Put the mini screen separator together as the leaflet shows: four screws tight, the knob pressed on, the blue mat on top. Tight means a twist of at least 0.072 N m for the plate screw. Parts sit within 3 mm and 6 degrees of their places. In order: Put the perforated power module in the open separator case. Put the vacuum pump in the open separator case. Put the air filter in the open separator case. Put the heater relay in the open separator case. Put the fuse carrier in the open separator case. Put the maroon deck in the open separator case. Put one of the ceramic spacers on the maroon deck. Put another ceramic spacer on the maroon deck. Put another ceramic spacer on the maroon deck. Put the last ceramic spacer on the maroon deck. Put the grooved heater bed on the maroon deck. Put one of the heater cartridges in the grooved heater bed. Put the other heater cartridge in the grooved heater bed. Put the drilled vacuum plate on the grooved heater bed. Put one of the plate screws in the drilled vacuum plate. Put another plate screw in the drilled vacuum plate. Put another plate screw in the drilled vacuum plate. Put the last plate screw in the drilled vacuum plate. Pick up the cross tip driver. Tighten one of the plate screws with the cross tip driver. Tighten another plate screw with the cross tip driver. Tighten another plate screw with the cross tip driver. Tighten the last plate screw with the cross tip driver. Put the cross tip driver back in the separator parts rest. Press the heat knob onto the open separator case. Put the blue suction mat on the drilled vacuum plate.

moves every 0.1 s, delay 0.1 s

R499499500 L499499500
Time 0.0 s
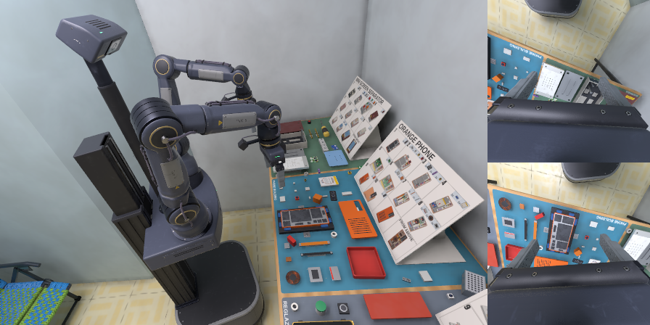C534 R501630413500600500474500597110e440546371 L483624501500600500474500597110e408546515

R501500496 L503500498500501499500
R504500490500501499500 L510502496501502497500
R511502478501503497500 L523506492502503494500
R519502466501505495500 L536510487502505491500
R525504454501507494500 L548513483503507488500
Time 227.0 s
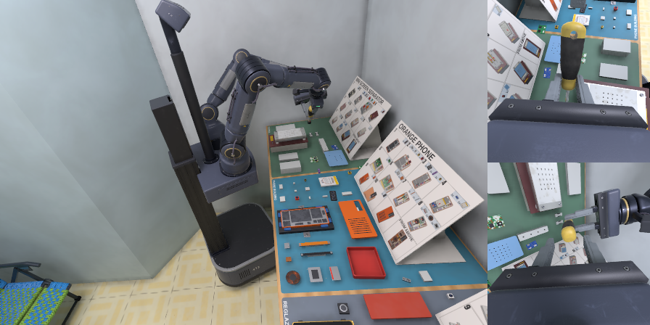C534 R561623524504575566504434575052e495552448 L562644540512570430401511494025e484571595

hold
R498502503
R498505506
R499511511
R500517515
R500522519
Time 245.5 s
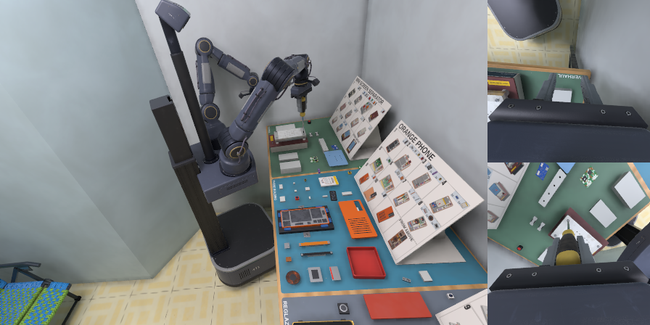C534 R551633537499600500443500418029e519563466 L495660601500600500505500600044e436549603

R499503499500463499500
R499506499500489500500
R499505500500521500500
R499502500500546500500
R499502500500559500500
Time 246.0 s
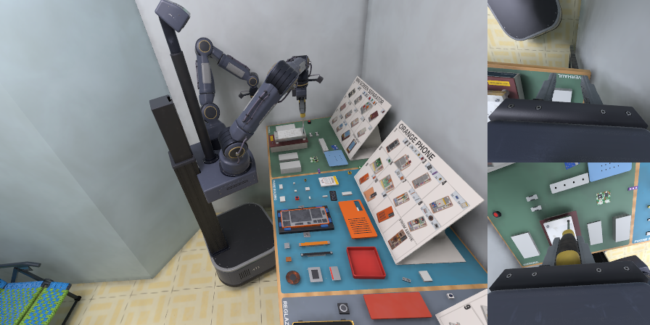C534 R551634537500600500462500407029e519563467 L495660600500600500505500600044e437549603

R499502500500561500500e493493506
R499502500500561500500
R499502499500560500500
R499502500500561500500
R499502500500561500500
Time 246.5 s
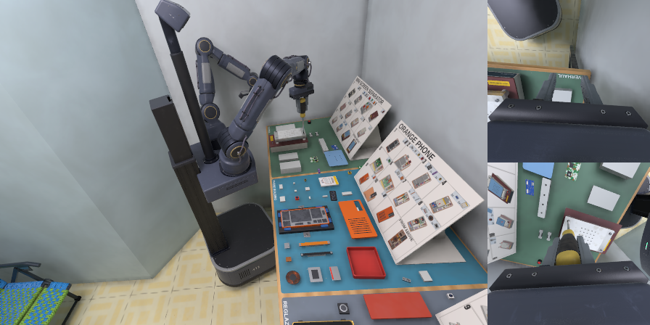C534 R551634537500600500401500488029e514559470 L495660601500600500505500600044e437549603

R499502500500562500500
R499502499500561500500
R499502499500561500500
R499502500500561500500
R499502500500562500500e494497507
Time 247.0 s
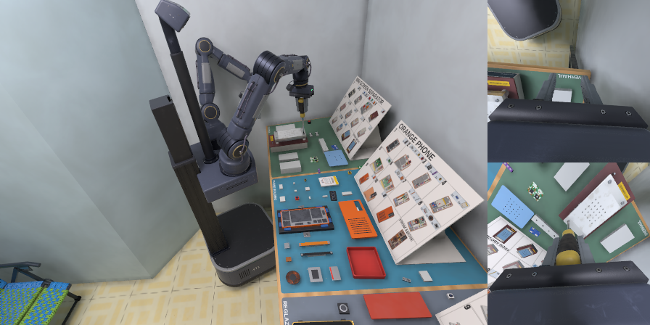C534 R551634538500600500442500581029e509555474 L495660601500600500505500600044e437549603

R500502499500561500500
R500502499501562500500
R500502499500562500500
R499502499500562500500
R499502499500562500500
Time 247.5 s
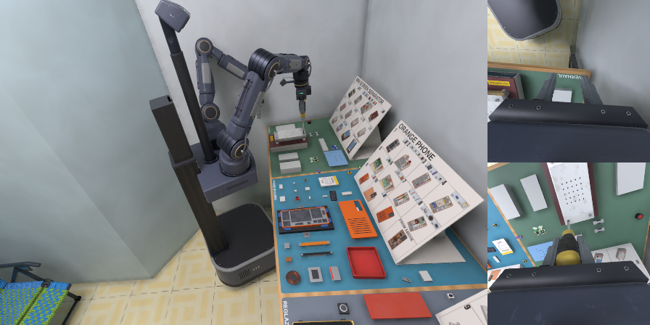C534 R551634538500600500543500590029e506553478 L495660601500600500505500600044e436549603

R499502499500562500500
R499502499500561500500
R499502499500561500500
R499502499500558500500
R499502499500538500500
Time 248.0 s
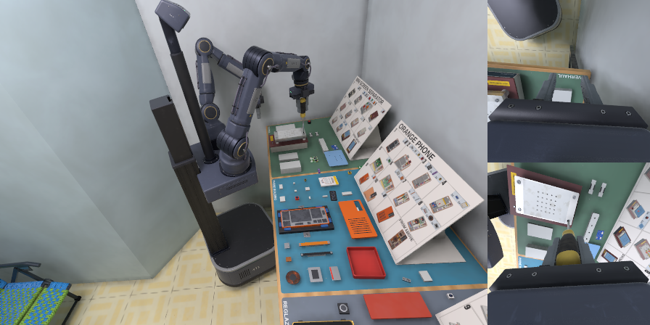C534 R551634537500600500600500505029e501551482 L495660601500600500505500600044e437549603

R499502499500515500500
hold
hold
R499498499
R499495499500497500500e503501496
